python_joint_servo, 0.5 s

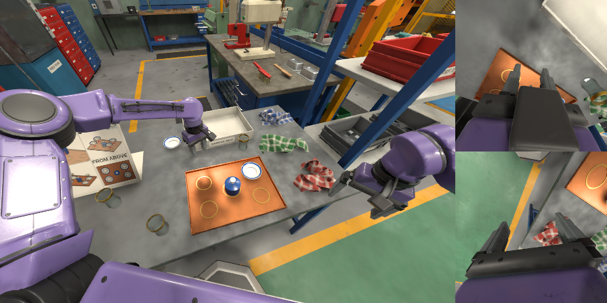R joints 158 79 40 131 69 118 -145, 361 -299 992, 0 0 -100, 45 89 0, 94. L joints 126 33 42 91 -36 -78 112, 551 211 901, 0 0 -100, 79 -62 0, 43. Torso joints 682. Base. Head 10 48. Camera 128 13 1396, 66 11 -74, 17 -99 0
right.servo_j([2.756, 1.381, 0.692, 2.294, 1.207, 2.063, -2.531])
right.gripper.move(0.094)
left.servo_j([2.197, 0.573, 0.732, 1.584, -0.622, -1.369, 1.963])
left.gripper.move(0.043)
torso.move(0.682)
base.move(0.000, 0.000, 0.000)
head.move(0.167, 0.837)

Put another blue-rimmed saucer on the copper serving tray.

left.servo_j([2.150, 0.685, 0.634, 1.314, -0.559, -1.444, 1.966])
